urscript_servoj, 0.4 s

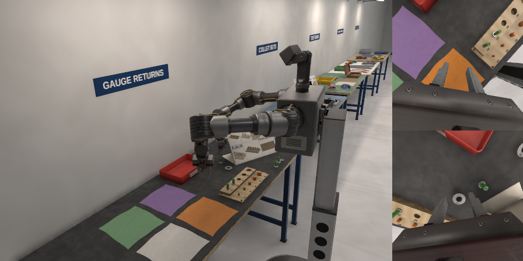R joints 83 16 -110 68 -67 1 111, 591 -185 126, 0 0 -100, 53 -85 0, 51. L joints 99 44 -123 112 -43 -2 85, 503 233 213, 12 -33 -94, -94 -35 0, 42. Torso joints 925. Base. Camera -165 1491 985, 46 -82 -34, -88 -47 -5
servoj([1.4400, 0.2812, -1.9164, 1.1922, -1.1731, 0.0231, 1.9444]) # right
rq_move(136) # right
servoj([1.7251, 0.7656, -2.1427, 1.9479, -0.7428, -0.0315, 1.4753]) # left
rq_move(157) # left
set_torso([0.925])
set_base([0.000, 0.000, 0.0000])

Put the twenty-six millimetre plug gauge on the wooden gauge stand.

servoj([1.4030, 0.3240, -1.9537, 1.0203, -1.1179, 0.0845, 1.7728]) # right
set_base([0.000, 0.000, 0.0004])
